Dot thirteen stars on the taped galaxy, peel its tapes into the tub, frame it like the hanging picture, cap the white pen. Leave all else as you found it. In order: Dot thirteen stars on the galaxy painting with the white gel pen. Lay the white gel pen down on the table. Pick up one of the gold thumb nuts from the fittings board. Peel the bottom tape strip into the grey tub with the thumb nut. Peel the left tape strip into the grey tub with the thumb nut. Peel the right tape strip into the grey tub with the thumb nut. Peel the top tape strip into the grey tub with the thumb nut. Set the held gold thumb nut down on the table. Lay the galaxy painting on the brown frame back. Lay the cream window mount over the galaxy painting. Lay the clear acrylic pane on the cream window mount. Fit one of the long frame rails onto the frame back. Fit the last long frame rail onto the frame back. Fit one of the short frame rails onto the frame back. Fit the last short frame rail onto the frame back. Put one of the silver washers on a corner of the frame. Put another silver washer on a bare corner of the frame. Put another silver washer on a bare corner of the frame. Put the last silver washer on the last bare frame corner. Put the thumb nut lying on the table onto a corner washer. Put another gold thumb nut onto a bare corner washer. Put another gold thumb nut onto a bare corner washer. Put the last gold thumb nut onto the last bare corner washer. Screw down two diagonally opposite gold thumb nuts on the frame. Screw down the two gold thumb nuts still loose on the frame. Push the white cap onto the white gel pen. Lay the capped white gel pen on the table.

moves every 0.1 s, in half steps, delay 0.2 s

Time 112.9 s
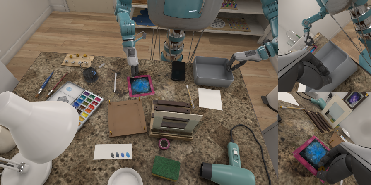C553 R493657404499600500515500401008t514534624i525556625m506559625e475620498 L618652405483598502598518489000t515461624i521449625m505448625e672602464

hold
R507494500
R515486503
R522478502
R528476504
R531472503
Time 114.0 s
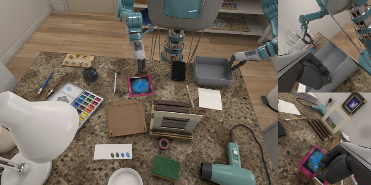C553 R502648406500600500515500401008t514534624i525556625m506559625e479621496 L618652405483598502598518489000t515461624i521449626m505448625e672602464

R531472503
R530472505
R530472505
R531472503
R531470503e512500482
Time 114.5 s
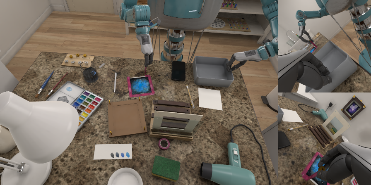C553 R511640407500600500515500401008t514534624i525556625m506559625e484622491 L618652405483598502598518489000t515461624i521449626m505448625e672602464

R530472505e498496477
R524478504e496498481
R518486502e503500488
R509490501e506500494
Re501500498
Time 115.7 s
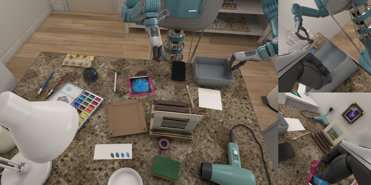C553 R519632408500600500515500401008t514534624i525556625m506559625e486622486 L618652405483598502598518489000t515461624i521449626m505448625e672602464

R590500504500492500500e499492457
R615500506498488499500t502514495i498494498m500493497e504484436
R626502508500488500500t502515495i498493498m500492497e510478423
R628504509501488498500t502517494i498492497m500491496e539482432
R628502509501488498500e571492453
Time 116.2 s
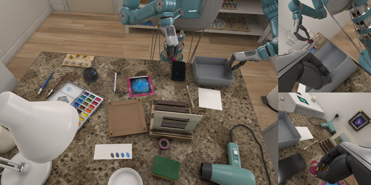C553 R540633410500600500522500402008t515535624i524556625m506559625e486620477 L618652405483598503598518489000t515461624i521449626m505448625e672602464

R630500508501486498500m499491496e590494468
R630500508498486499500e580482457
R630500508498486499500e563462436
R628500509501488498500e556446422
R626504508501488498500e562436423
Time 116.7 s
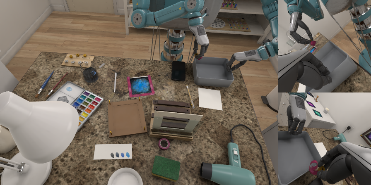C553 R578633413499600500534500406007t514535624i525556625m506559626e507614460 L618652405483598502598518489000t515461624i521449626m505448625e672602464

R617526507499488497500e561440442
R599548505499490497500e557448460
R560570503501494498500e534472481
R525584502e514500504
R504586500e501512513
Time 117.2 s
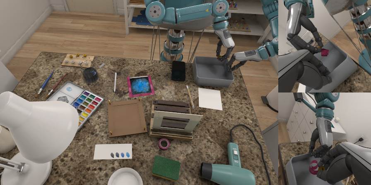C553 R605642415499600500542500409007t514535624i525556625m506559626e522600446 L619652405483598502598518489000t515461624i521449626m505448625e672602464

R500576500e501510510
R503558499e503500502
R500540500t502514496i498493498m500493497e503494495
R500526500t502512496i498494498e501492491
R498518499e502494494
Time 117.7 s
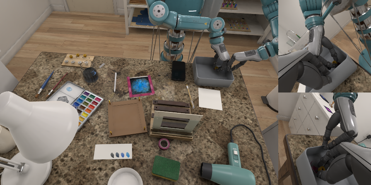C553 R606660415500600500542500409007t515535624i525556625m506559625e523601448 L618652405482598503598518489000t515461624i521449626m505449625e672602464

hold
R496502500e497506505
R491500496t502515496i498493498m500492497e490512508
R484496495t502516494i498492497e484512506
R478496490t502515495i498493497e478514507
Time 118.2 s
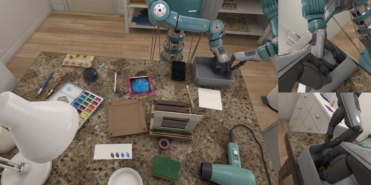C553 R605662414500600500542500409008t515535624i524556626m506559626e523601448 L618652405482598503598518489000t516461624i521449626m505449625e672602464

R473498487t501512497i498493498m500493497e475518513
R470500488t501513496e474520514
R470500488t501512497
R470500488t501512496
R471500486
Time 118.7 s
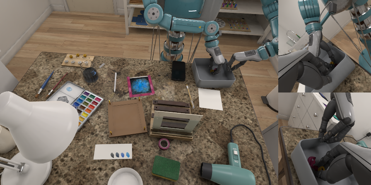C553 R598661411500600500542500409008t515535625i524556626m507559626e516605450 L618652405482598502598518489000t516460624i521448626m505449625e672602464

R471500486
R473500487
R473498487
R474496488
R484490492e483492489 Lt503474488
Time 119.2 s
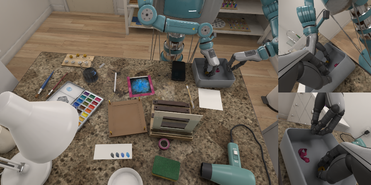C553 R591661408500600500542500409008t515534624i524556626m507559626e510606449 L618652405483598503598518489000t516460624i521448626m505449625e672602464

R494486498e491486485
R499490502
hold
hold
hold
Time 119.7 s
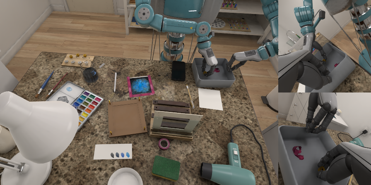C553 R588659407500600500542500409008t515534624i524556626m507559626e506604447 L618652405483598503598518489000t516461624i521448626m505449625e672602464

R502474501
R498444499500498500500
R480418490500492500500
R456410479500484500500e445462464
R424436463499472502500t502513496i498493497m499492497e412456467
R398470451499462502500t502515495i498492497m499491496e389456480
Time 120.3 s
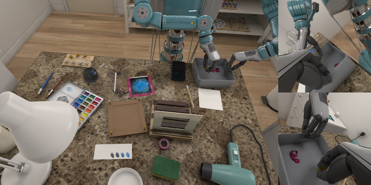C553 R586646406500600500546500411008t515534624i524556626m507559626e500599442 L619652405482598502598518489000t516461624i521448626m505449625e672602464

R386492445499456502500t502517495e382456495
R383498445497456501500t502518494i498491497m500491496e392450501
R384502447497456501500
R384502447499456502500t502517494
R384500444500456500500
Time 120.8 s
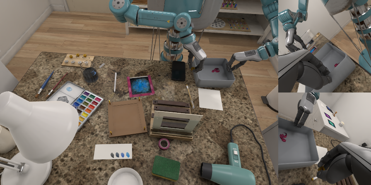C553 R559640392500600498574499433007t515535624i524556626m506559626e472586439 L618652405482598502598518489000t516461624i521448626m505449625e672602464

R384500444500456500500
R386504445497456501500
R392516449497458501500
R420552462500466500500
R450586477500478500500 Lt502475488m499508496
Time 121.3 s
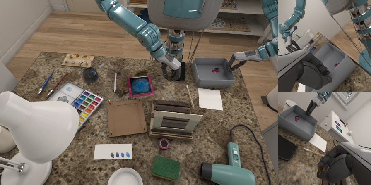C553 R531640378500600496593499463007t515535624i525556626m507559626e463579440 L618652405482598502598518489000t516461624i521448626m505449625e672602464

R478590490499490502500
R492572497
R498540499 Lm501505497
R500514500t502512496i498494497m499493497 Lm501504498
hold
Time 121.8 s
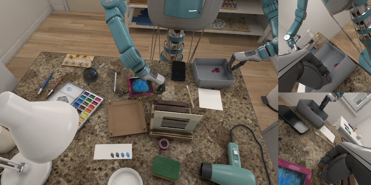C553 R519659373501600496598498479007t515535624i525556626m507559626e474587439 L618652405483598503598518489000t515461624i521449626m503449625e672602464

Lm501506497
hold
R500506500
R500512500500498500500
R499516502
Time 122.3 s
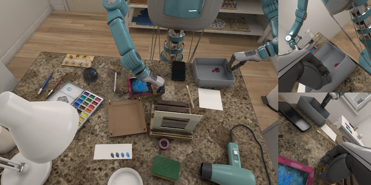C553 R519660372501600496598499479008t515535624i524556625m506559626e474587439 L618652405483598502598518489000t515460624i521448626m503448625e672602464

R499516502
R499514502
R499508502
R498508506499500502500t501513496i498493498
R499508509t501515495m500492496
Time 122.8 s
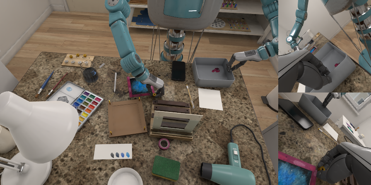C553 R518663373501600496598498480008t515534624i524556625m506559626e476589439 L618652405483598502598518489000t515460624i521448626m503448625e672602464

R497506512t502517494i498492497m500491496
R497506515 Lt501475489
R499506513i498492497
R497506512
R497506512
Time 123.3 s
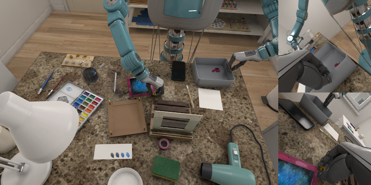C553 R518663374500600495598499480007t514535624i524555625m506559626e473589441 L618652405482598503598518489000t515460624i521448626m503448625e672602464

R497506512
R499506513
R496506514
R496506514
R497508512
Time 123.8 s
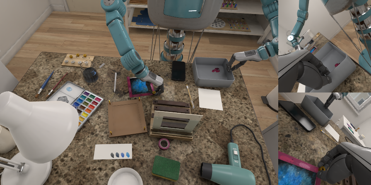C553 R518663377500600495598499480007t514535624i524556625m506559626e470590443 L618652405482598503598518489000t515461624i521449626m503448625e672602464

R497508515
R496508517
R496508517
R496506514
R496506514
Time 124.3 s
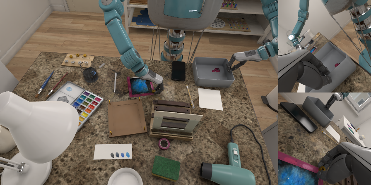C553 R518663379501600495598498480007t514535624i524556625m506559626e468590444 L619652405482598503598518489000t515461624i521449626m503448625e672602464

R496506514
R497502512
R498498511
R497494508e488492500
R498490506t503514495i498492497m500491496
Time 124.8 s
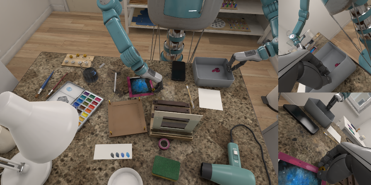C553 R517663381500600495598499480007t514535624i524556626m506559626e466590446 L618652405482598503598518489000t515461624i521449626m503448625e672602464

R498488503503500499500t502512497i499494498m500493497
R500484504
R500482504504500500500
R498482506504500500500t502513496
R500484504504500500500
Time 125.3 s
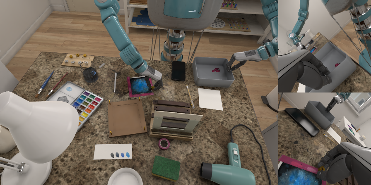C553 R517660383500600496598499480008t514534625i524556626m506559626e463588446 L618652405483598503598518489000t515461624i521449626m503448625e672602464

R500490504504500500500
R501494503
hold
hold
hold
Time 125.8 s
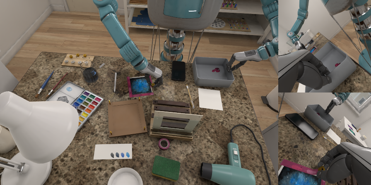C553 R517657384500600500598500480008t515535625i525556626m506559626e462586446 L618652405483598503598518489000t515461624i521449626m503448625e672602464

R500494504
R499488513
R498480522
R496474528
R497472531
R497472531
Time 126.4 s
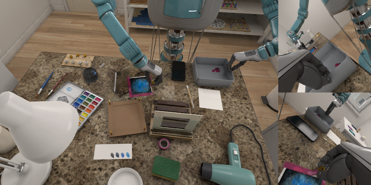C553 R516654388500600500598500480008t515535625i525556626m506559626e457585448 L618652405482598503598518489000t515461624i521449626m503448625e672602464

R497472531
R497472531
R497472531e472480518
R497472531e475478517
R495472530
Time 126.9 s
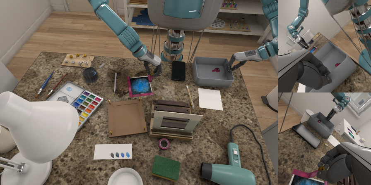C553 R515647395500600500598500480008t515535625i525556626m506559626e451582453 L618652405482598503598518489000t515461624i521449626m503448625e672602464

R497474531
R497474531
R497472531
R497470531
R498472529
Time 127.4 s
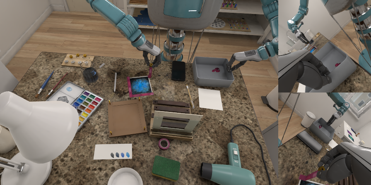C553 R514640403500600500598500480008t515535625i525556626m506559626e444577457 L618652405482598503598518489000t515461624i521449626m503448625e672602464

R496472528
R496472528
R496478524
R498484518
R499492509
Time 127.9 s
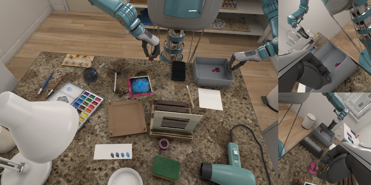C553 R513631412500600500598500480008t515535625i525556626m506559626e438573464 L618652405482598503598518489000t515461624i521449626m503448625e672602464

hold
hold
R527502503
R559502505500498500500
R594504506500494500500
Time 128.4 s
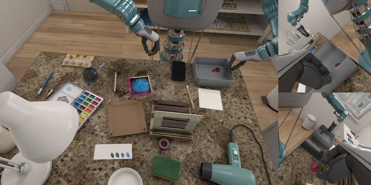C553 R513630413500600500598500480008t515535625i525556626m506559626e438572464 L618652405483598503598518489000t515461624i521449626m503448625e672602464

R617506507500492500500e559524431 Li498519490
R629506510500492500500e572526425
R631504511498492499500t502514495i498492497m500492496e583528427
R631506511498492499500t502516494m500491496e593528434 Li497516492
R629506510500492500500t502518494i497491497m499490496
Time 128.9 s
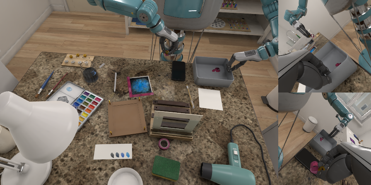C553 R538631416500600500599501485008t515535625i525556626m506559626e451578450 L618652405483598503598518489000t515461624i522449625m503448625e672602464

R629504510501492498500
R629508510499492497500 Li497517492m501508496
R625520509498492499500t502517494
R613538509498494499500
R578562505 Li496515493
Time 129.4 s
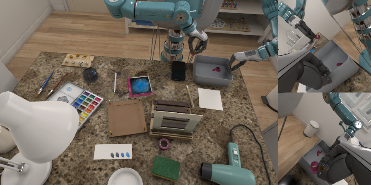C553 R575634419500600500600500493007t515535624i524556626m506559626e485586434 L618652405483598502598518489000t514461624i523449625m503447626e672602464

R537584502
R509592501 Li495513494
R500586500 Lt503474488i493508496m501509495
R498564499 Li494510495m501511494
R498544499 Lt505475489i496515493
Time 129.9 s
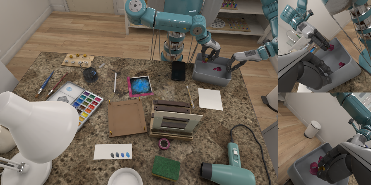C553 R590652420500600500600500495007t515535624i524556626m506559626e497595438 L618652405483598502598518489000t513461624i524451625m503446626e672602464

R500528500t502515495i499491497m500491496e505504503 Lt506476489i497517492m502511495
R499522502t502512496i499493497m500493497
R500512500 Li495513494
R499506497t502514496m500492497 Li495514493
R502500494t502516495i498492497
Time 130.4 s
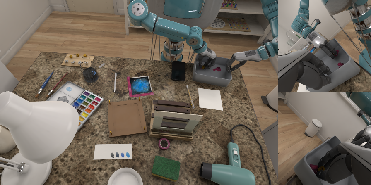C553 R590662420500600500600500495008t515534624i525556626m506558626e499597440 L618652405483598502598518489000t514461624i524450625m503447626e672602464

R503496488t502517494m500491496 Lt505474488i493511495
R505496477t502518494i498491497
R508498469t501516495i498492498m500492497 Li493512494m501510495
R509498468t501513496i498493498m500493497 Li495516492
R511498469t501514496 Li497518491
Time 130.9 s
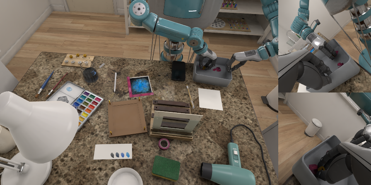C553 R590661417500600500600500495007t515534625i525555626m506558626e501596439 L618652405483598502598518489000t514461624i524450625m504447626e672602464

R511500469
R509500468t501514496
R509500468
R508500469
R510498470
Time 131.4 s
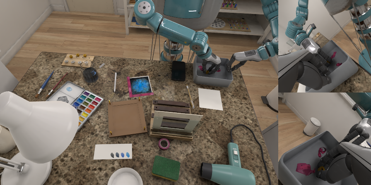C553 R593661409500600500600500495008t515534625i525555626m506558626e508594438 L618652405483598503598518489000t514461624i522450625m503448626e672602464

R509496472
R506490483500498500500 Lt507475488
R502486494
R498490499
hold
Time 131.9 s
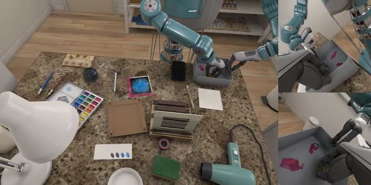C553 R595660402500600500600500496008t515534625i525555626m506558626e513592437 L618652405483598503598518489000t514461624i522450625m503448626e672602464

R500500500
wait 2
R500498500 L500498500
Re492504490 Le504508500
R500498500e486512484 L500498500e508514498
Re483520482 Le513520499
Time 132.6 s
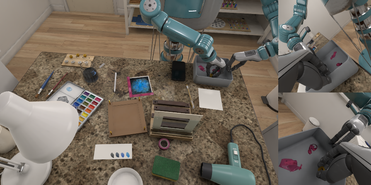C553 R595659402500600500600500496008t515534625i525555626m506558626e512592437 L618652405483598502598518489000t514461624i522450625m503448626e672602464

Re483522482 Le514520497
Re483524479 Le514524497
Re484526477 Le514524497
Re484526477 Lt508475489m501510494e513526494
Re487524480 Le513524494
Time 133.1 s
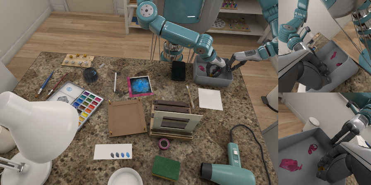C553 R595659402500600500600500496008t515534625i525555626m506558626e508597432 L618651405483598502598517489000t514461624i522450625m503448626e675607463

Re490522482 L500500500e510520495
R500500500e493518486 Le508516495
R500502500e495514490 Le507514497
R500502500e497510493 L500502500
L500502500
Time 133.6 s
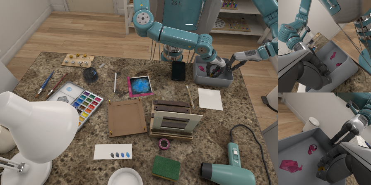C553 R595659402500600500600500496008t515534625i525555626m506558626e505603427 L619652405483598502598517489000t515461624i522450625m503448625e678613462

hold
L500500500
hold
hold
R500476500
R498448499
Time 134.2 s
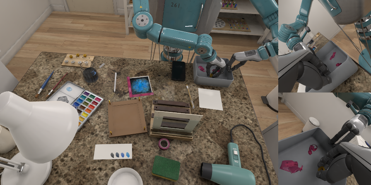C553 R595659402500600500600500496008t515534625i525555626m506558626e504604426 L619652405483598502598518489000t515461624i522450625m503448625e678614462

R483420494
R462410489500498500500e459446476
R429434478499494502500t501515495e434454484
R401468469499492502500t501516495i497492497m500491496e419478500
R387490465500494500500t502518494i497491497e413494513
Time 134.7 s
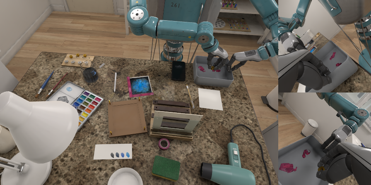C553 R590642400501600499600499497008t515534625i525555626m506558626e499597423 L619652405482598502598518489000t515461624i522450625m503448625e678614462

R384498465500494500500i497490496m500490495e416496519
R386502467500492500500
R384502465499492502500t501514496i498493497m499493497
R384500465499492502500
R384500465499492502500
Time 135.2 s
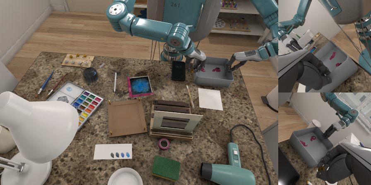C553 R557640390500600498600500504008t515534625i524555626m507558626e474594427 L619652405482598502598518489000t515461624i522450625m503448625e678614462

R385500464500492500500i499493498
R385502464500494500500
R386502467499494502500e462486518
R386500467499492502500e468482513
R385498464499492502500
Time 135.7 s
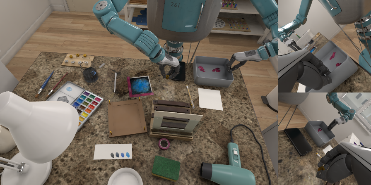C553 R529640381501600498599499510007t515534625i525556626m506558626e463593432 L619652405482598502598518489000t515461624i522450625m503448625e678614462

R385500464499494502500
R387508465497494501500m500492496
R392520468497492501500
R420556477499494502500t502516495i497492497
R453588484t502518494i497491497m500491496
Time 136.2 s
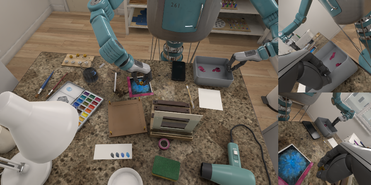C553 R499641372501600496599499516007t515534625i525555626m506558626e458590434 L619652405483598502598518489000t515461624i522450625m503448625e678614462

R481590492t502519493i497491496
R497568498
R500538500
Rt502513496i499493498m500493497
hold
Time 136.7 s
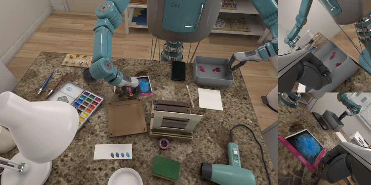C553 R490659369501600496598500518007t515535625i524556626m506558626e466595431 L619652405483598503598518489000t515461624i522450625m503448625e678614462

hold
R500506500t501513496i498492497
R500512500
R500516500500498500500
R502516501
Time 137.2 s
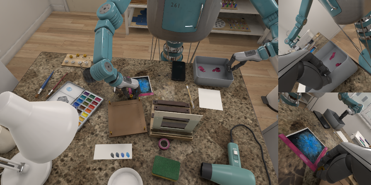C553 R490661369500600496598500518007t515534625i525555626m507558626e468596430 L619652405483598503598518489000t515461624i522450625m503448625e678614462

R501512503 Lt508474488i497519490m502510494
R498508503
R498508506t502516495m499492496
R498508511t502517494i497492497m499491496
R497508512t502519494i497491497m499490496
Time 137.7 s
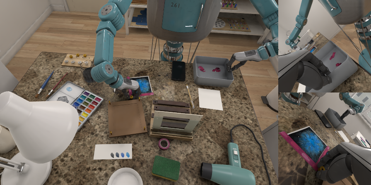C553 R490663369501600495598500519007t515534625i525555626m506558626e469596430 L619652405483598502598518489000t515461624i522450625m504448625e678614462

R497508512
R496508514e483500511
R496508514
R496508514
R496508514502500501500
